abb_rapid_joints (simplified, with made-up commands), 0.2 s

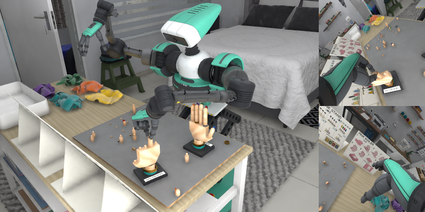R joints 119 63 -49 104 -96 113 -144, 461 -302 1192, 0 -1 -100, 100 0 0, 96, tips 15 -12 123, 21 106 124, 4 106 125, -13 107 122, -28 104 102. L joints 111 45 -84 62 130 -91 -72, 595 222 992, 0 -8 -100, 8 99 -8, 1, tips 16 -35 124, 16 -56 125, 6 -45 63, -10 -43 56, -22 -42 51. Torso joints 160. Base. Camera 1127 875 1512, -60 -67 -44, -72 69 -6
T_ROB_R: MoveAbsJ [118.6,62.8,-49.3,103.6,-95.6,112.6,-144.2], v10, fine, tool0;
T_ROB_R: g_MoveTo 96.0;
T_ROB_R: Set_thumb [14.9,-12.0,123.1];
T_ROB_R: Set_index [21.1,105.6,124.2];
T_ROB_R: Set_middle [3.9,106.3,125.3];
T_ROB_R: Set_ring [-12.5,106.7,121.6];
T_ROB_R: Set_little [-28.2,104.4,102.2];
T_ROB_L: MoveAbsJ [111.3,44.6,-84.0,61.5,129.6,-91.0,-72.5], v10, fine, tool0;
T_ROB_L: g_MoveTo 0.8;
T_ROB_L: Set_thumb [15.7,-34.8,124.0];
T_ROB_L: Set_index [16.2,-55.7,124.9];
T_ROB_L: Set_middle [6.4,-45.5,62.5];
T_ROB_L: Set_ring [-10.3,-42.8,56.2];
T_ROB_L: Set_little [-22.1,-42.0,51.3];
Set_torso [159.9];
Set_base [0.0,0.0,0.0];

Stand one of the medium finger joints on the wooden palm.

T_ROB_L: g_MoveTo 14.4;
T_ROB_L: Set_thumb [15.7,-23.8,124.0];
T_ROB_L: Set_index [15.2,-67.7,124.9];
T_ROB_L: Set_middle [6.4,-43.5,66.5];
T_ROB_L: Set_ring [-10.3,-40.8,60.2];
T_ROB_L: Set_little [-22.1,-42.0,54.3];
